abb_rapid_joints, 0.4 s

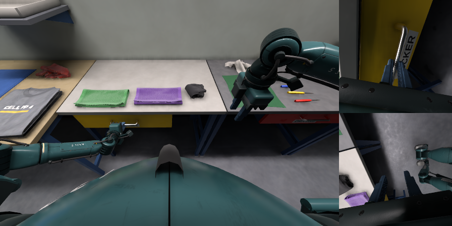R joints 88 60 -80 123 -86 98 -26, 377 -230 994, 1 0 -100, -100 1 -1, 40. L joints 46 50 -100 90 -30 -47 29, 520 277 703, 87 0 -50, -50 -1 -87, 12. Torso joints 387. Base. Head 0 50. Camera 107 0 1310, 64 0 -77, 0 -100 0
T_ROB_R: MoveAbsJ [88.4,59.6,-79.9,122.9,-86.5,97.6,-26.1], vmax, fine, tool0;
T_ROB_R: g_MoveTo 39.9;
T_ROB_L: MoveAbsJ [45.8,49.6,-99.6,89.9,-30.3,-46.9,28.9], vmax, fine, tool0;
T_ROB_L: g_MoveTo 11.7;
Set_torso [387.0];
Set_base [0.0,0.0,0.0];
Set_head [0.0,50.0];

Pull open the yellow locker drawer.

T_ROB_R: MoveAbsJ [88.4,59.7,-79.9,123.0,-86.5,97.6,-26.1], vmax, fine, tool0;
T_ROB_L: MoveAbsJ [44.9,50.8,-99.5,92.2,-31.3,-48.3,29.0], vmax, fine, tool0;
T_ROB_L: g_MoveTo 0.1;
Set_base [0.2,0.1,0.0];
